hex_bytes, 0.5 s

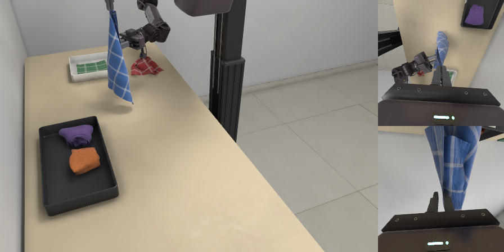R -307 539 1272, -65 0 -76, 76 0 -65, 13. L -292 361 1228, -5 99 13, -93 0 -37, 2. Base. Camera 803, 0 60 80, 100 0 0

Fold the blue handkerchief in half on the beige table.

9287D87EE800800800E24800800800800800800F95800800800
